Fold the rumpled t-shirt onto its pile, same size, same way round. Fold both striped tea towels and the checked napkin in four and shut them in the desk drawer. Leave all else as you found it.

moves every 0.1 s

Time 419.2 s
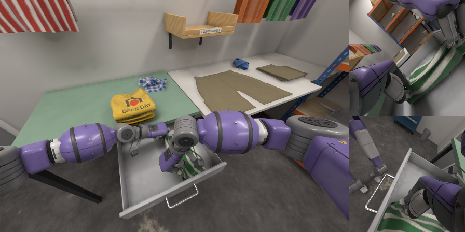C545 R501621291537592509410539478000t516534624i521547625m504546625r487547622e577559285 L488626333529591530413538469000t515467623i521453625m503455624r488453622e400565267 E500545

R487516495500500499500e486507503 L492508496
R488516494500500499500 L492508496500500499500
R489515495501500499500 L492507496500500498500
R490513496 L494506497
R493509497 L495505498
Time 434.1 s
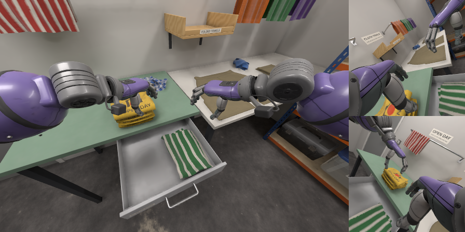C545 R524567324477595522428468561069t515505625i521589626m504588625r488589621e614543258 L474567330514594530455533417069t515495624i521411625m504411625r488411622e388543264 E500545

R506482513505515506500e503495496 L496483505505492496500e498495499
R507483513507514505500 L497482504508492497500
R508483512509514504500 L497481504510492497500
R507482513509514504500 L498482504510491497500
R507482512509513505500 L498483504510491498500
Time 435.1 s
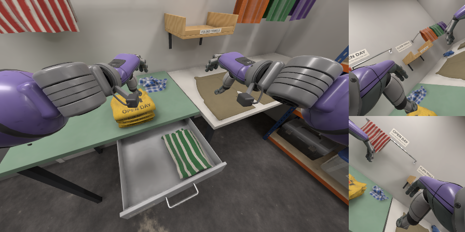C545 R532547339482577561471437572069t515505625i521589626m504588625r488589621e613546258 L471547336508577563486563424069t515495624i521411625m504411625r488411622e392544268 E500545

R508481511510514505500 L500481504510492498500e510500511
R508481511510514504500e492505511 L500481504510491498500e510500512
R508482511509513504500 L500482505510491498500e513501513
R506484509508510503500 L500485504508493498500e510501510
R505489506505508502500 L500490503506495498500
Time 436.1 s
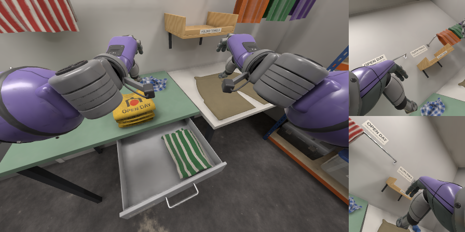C545 R537536345494564576494423564069t515505625i521589626m504588625r488589621e608549264 L471536338500564576500576436069t515495624i521411625m504411625r488411622e398544275 E500545

B499502501
B498506502
B498511504
B497516505
B495520506
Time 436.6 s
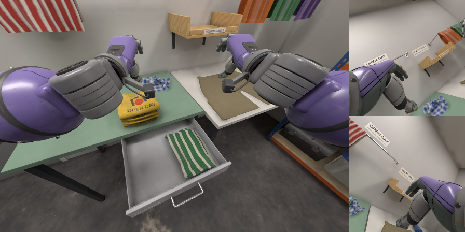C545 R537536345494564576494423564069t515505625i521589626m504588625r488589621e609549264 L471536338500565576500576435069t515495624i521411625m504411625r488411622e399544275 E500545

B494524508
B493527509
L499500500 B493530510
B492533511
B491535512
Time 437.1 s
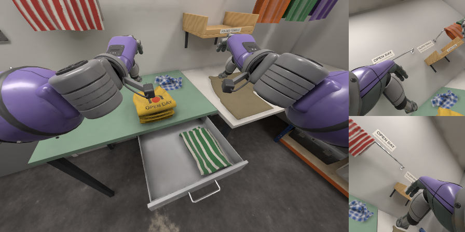C545 R537536345494564576494423564069t515505625i521589626m504588625r488589621e610549264 L471536339500565576500576435069t515495624i521411625m504411625r488411622e400544276 E500545

B491537513
B491538513
B490539513
B490539513
B490539514
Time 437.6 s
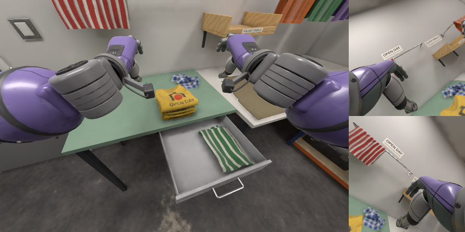C545 R537536345494564576494423564069t515505625i521589626m504588625r488589621e608549264 L471536339500565576500576435069t515495624i521411625m504411625r488411622e398544275 E500545

B491537513
B491536512
B492534511
B492532511
B493529510
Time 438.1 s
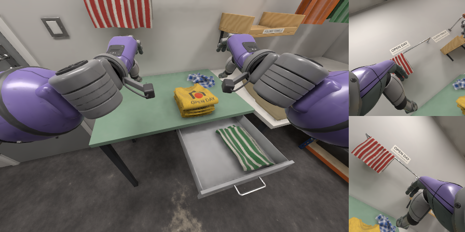C545 R537536345494564576494423564069t515505625i521589626m504588625r488589621e610549264 L471536339500564576500576436069t515495624i521411625m504411625r488411622e400544276 E500545

B493526509
B495522508
B496518507
B497514505
B497510503
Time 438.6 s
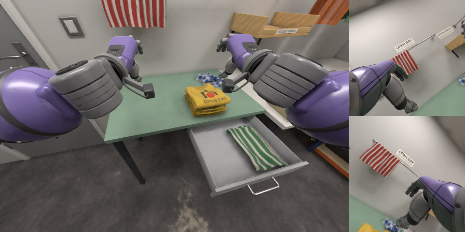C545 R537536345494564576494423564069t515505625i521589626m504588625r488589621e608549264 L471536339500564576500576436069t515495624i521411625m504411625r488411622e398544275 E500545

hold
B502502501
B511502503
B522505506
B533508510
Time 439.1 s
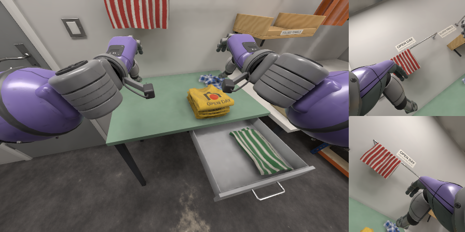C545 R537536345494564577494423564069t515505625i521589626m504588625r488589621e608549265 L471535339500564577500577436069t515495624i521411625m504411625r488411622e398544276 E500545

B543510513
B552512515
B559514517
B563515519
B564515519
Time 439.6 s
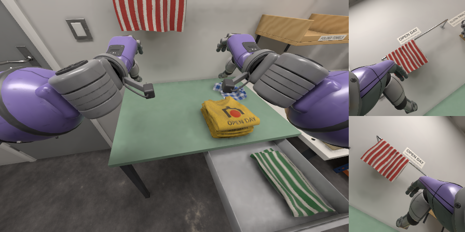C545 R537536345494565576494424564069t515505625i521589626m504588625r488589621e609549260 L471536338500565576500576435069t515495624i521411625m504411625r488411622e400544272 E500545

B565515519
B565516519
B561515518
B555513516
B545510513
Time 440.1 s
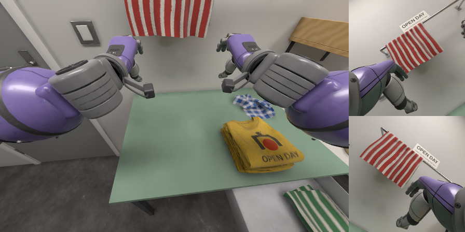C546 R537536345494565576494424564069t515505625i521589626m504588625r488589621e609549260 L471536338500565576500576435069t515495624i521411625m504411625r488411622e399544272 E500545

B536508511
B526506508
B516504505
hold
hold
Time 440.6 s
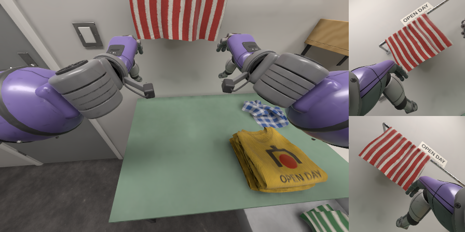C545 R537536345494565576494424564069t515505625i521589626m504588625r488589621e608549264 L471536339500565576500576435069t515495624i521411625m504411625r488411622e398544275 E500545

hold
hold
hold
hold
hold
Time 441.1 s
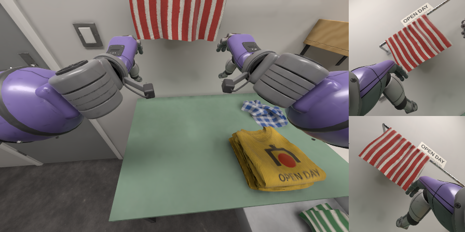C545 R537536345494564576494423564069t515505625i521589626m504588625r488589621e608549264 L471536339500564576500576436069t515495624i521411625m504411625r488411622e398544275 E500545

R500500503503500500500 L500500503503500500500
R499501507507500501500 L499501507507499500500
R499502511512500501500 L499502512512498501500
R499502514515500501500 L500502514515498501500
R499503516516500502500 L500501516516498501500
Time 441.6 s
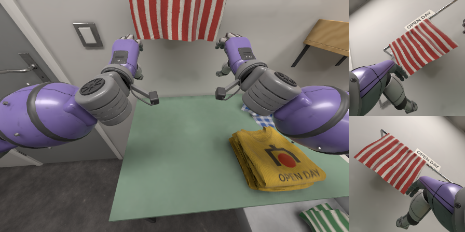C545 R537536350493549587496413549069t515505625i521589626m504588625r488589621e607555263 L471536344498549587501587451069t515495624i521411625m504411625r488411622e399549274 E500545

R498502515516500502500 L499500516516498500500
R498502515516500501500 L499501515516498501500e504509500
R499503515517500501500e489520500 L499501515517498501500
R499503515517500502500 L499500515517498501500
R499503515516500502500 L499500515516498501500
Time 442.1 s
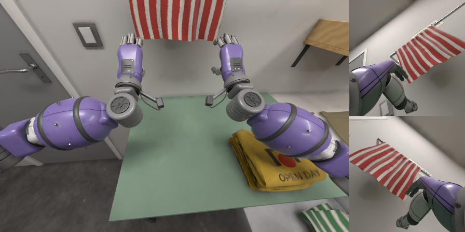C545 R536536359492522597499402521069t515505625i521589626m504588625r488589621e601566263 L470535353493522597501598479069t515495624i521411625m504411625r488411622e401555274 E500545

R499502515516500501500 L499500515516498501500
R499502515517500501500 L499500516517498501500
R499501515517500501500 L499499516517499501500
R498500516517501502500e480508511 L499498515517500501500
R498498515517500502500 L498497515516500501500
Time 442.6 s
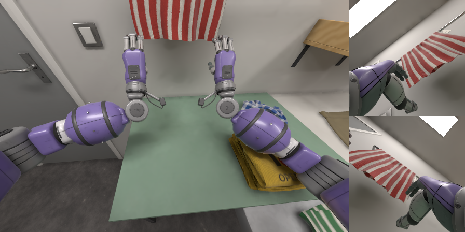C545 R535536367492491599501400492069t515505625i521589626m504588625r488589621e591575266 L469533361491491599499600509069t515495624i521411625m504411625r488411622e407560277 E500545

R498495514517500501500 L498496515516500501500
R499494515516500501500 L499495515516500501500
R499493515516500501500 L499494515516500502500e517497513
R499492514516500502500 L499493515516500502500e519495514
R498492514517500502500 L499491515517500501500
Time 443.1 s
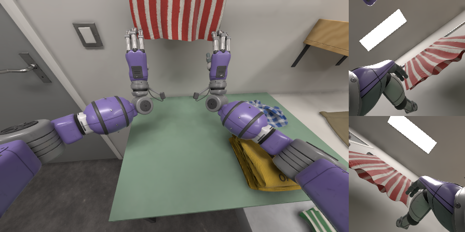C545 R535531374493462592504408462069t515505625i521589626m504588625r488589621e579572276 L469528369492462592496592538069t515495624i521411625m504411625r488411622e416560282 E500545

R499490514516500501500 L499490514516500501500
R499489514516500501500 L499490513515500501500
R499490512513500501500 L498490511512500501500
R499492509509500501500 L499492508509500501500
L499496504505500501500
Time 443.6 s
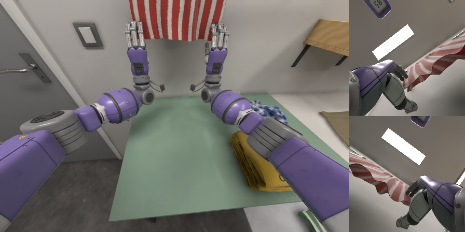C545 R534525380493441580505419441069t515505625i521589626m504588625r488589621e563564288 L468523374494441581495581558069t515495624i521411625m504411625r488411622e429557289 E500545

hold
L500500500
R500500500500501500500
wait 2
Rt500502500i500498500m500497500r500497500 Lt500496500i500504500m500503500r500502500
Rt500505500i500496500m500495500r500495500 Lt500494500i500506500m500505500r500505500
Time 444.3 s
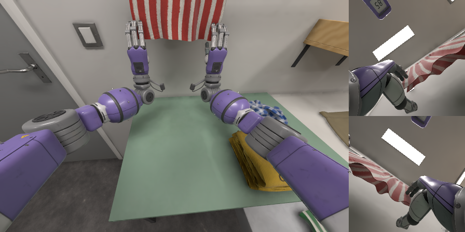C545 R534525380493441581505419441068t515505625i521588626m504588625r488588621e561564288 L468523374494441581495581559068t515495624i521412625m504411625r488411622e430557289 E500545

Ri500496500r500495500 Lt500494500i500506500m500505500
Rt500504500i500496500m500495500r500495500 Lt500495500i500506500m500505500r500505500
Rt500504500i500495500m500495500r500495500 Lt500495500i500506500m500505500r500505500
Rt500504500m500495500r500495500 Lt500496500m500505500r500505500
Rt500504500i500495500m500495500r500495500 Lt500496500i500505500m500505500r500505500
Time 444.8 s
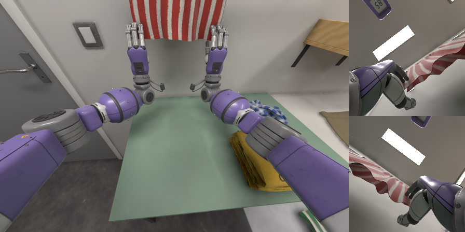C545 R534525380493441581505419441054t515512625i521581626m504580625r488580621e562564288 L468523374494441581495581558051t515486624i521422625m504420625r488419622e430557289 E500545

Rt500504500i500495500m500495500r500495500 Lt500496500i500505500m500505500r500505500
Rt500504500i500495500m500495500r500495500 Lt500496500m500505500r500505500
Rt500504500i500495500m500495500r500495500 Lt500496500i500504500m500505500r500505500
Rt500504500i500495500m500496500r500495500 Lt500496500i500504500m500505500r500505500
Rt500504500i500494500m500496500r500495500 Lt500496500i500504500m500505500r500505500
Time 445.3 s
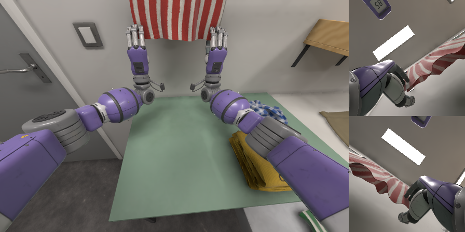C545 R534525380493441581505419441041t515517625i521574626m504572625r488573621e562564288 L468523374494441581495581558038t515481624i521428625m504427625r488427622e430557289 E500545

Rt500505500i500494500m500496500r500495500 Lt500496500i500504500m500505500r500505500
Rt500505500i500494500m500496500r500495500 Lt500496500i500504500m500505500r500505500
Rt500505500i500494500m500496500r500495500 Lt500496500i500504500m500505500r500505500
Rt500505500i500494500m500496500r500495500 Lt500496500i500504500m500505500r500505500
Rt500505500i500494500m500496500r500495500 Lt500496500i500504500m500505500r500506500
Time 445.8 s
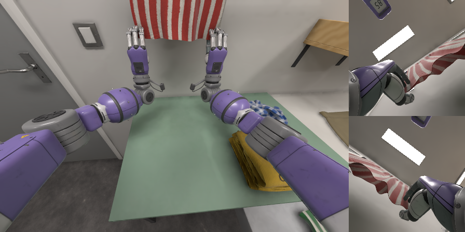C545 R534525380493441581505419441026t515524625i521565626m504566625r488565622e562564288 L468523374494441581495581558026t515475624i521434625m504435625r488435622e430557289 E500545

Rt500505500i500494500m500496500r500495500 Lt500496500i500504500m500505500r500506500
Rt500505500i500494500m500496500r500495500 Lt500496500i500504500m500505500r500506500
Rt499505500i500494500m500496501r500495500 Lt500495500i500504500m500505500r500506500
Rt499505500i500494500m500495501r500495500 Lt499495500i500504500m500505500r500506500
Rt500506500i500493500m500495500r500495500 Lt499495500i500504500m500505500r500506500
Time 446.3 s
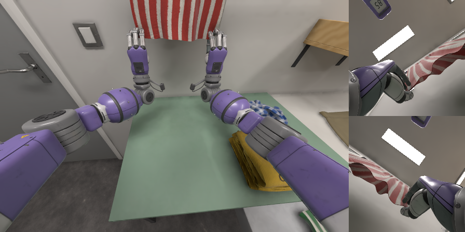C545 R534525380493441581505419441012t515531625i521556626m504560626r488557622e562564288 L468523374494441581495581558012t515469624i521440625m504443625r488444622e430557289 E500545

Rt500506499i500493499m500494499r500495500 Lt500495500i500504500m500505500r500506500
Rt500506499i500493498m500494499r500495500 Lt500495500i500504500m500505500r500506500
Rt500505500m500495500r500495500 Lt500495500i500504500m500505500r500506500
Rm500495500r500495500 Lt500495500i500505500m500505500
Rt500505500m500495500r500496500 Lt500495500i500505500m500505500
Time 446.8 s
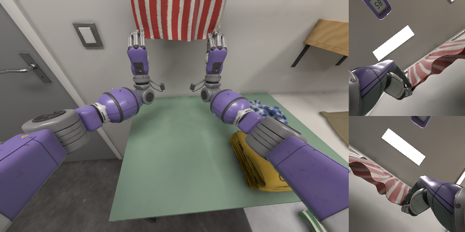C545 R534525380493441581505419441000t515536625i521550625m504553625r488550622e562564288 L468523374494441581495581558000t515462625i521445625m504449626r487452622e430557289 E500545

Rt500507500m500495500 Lt500494500i500505500
Rt500508499i500496499m500496500 Lt500493499i500506499
Ri500498500m500499500 Lt500492499i500506498
Rt502518493i499490496m500495497 Lt502483494i499510496m500506497
Rt504531486i497483492m501491495 Lt503470487i498516493m501510494
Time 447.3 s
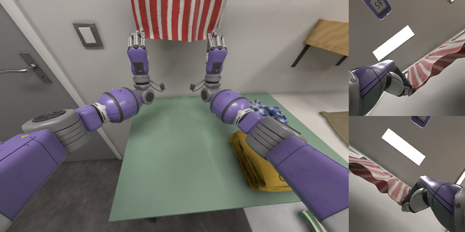C545 R534525380493441581505419441000t514539626i522551626m504549626r488547622e562564288 L468523374494441581495581558000t514462626i522450626m504451627r488453622e430557289 E500545

Rt505539479i497478489m501488493 Lt505460479i497521489m502513492
Ri496480490
Rt505536481
Lt506464481
hold
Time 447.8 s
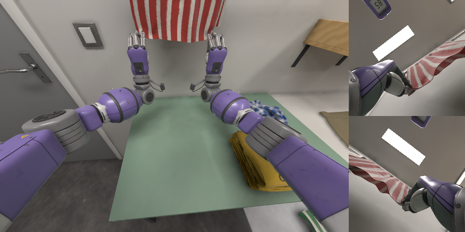C545 R534525380493441581505419441000t514542625i522549625m506549626r488547622e562564288 L468523374494441581495581558000t513457624i521450625m502454625r488453622e430557289 E500545

Lm503510494
hold
hold
hold
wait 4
R501498493498500500500 L500498493498500499500
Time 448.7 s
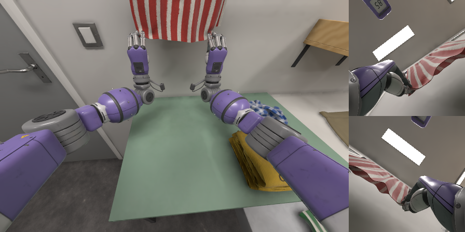C545 R534525380493441581505419441000t514542625i522549625m506549626r488547622e562564288 L468523374494441581495581558000t513456624i521450625m503453625r488453622e430557289 E500545

R502495485495500500500 L499496485496500499500
R504491475493500499500 L499493475493500499500
R504487469491500499500 L499490469491500499500
R504484466489500499500 L499486466489500500500e463496482
R504481466489499499500 L499483467488500500500e467493483
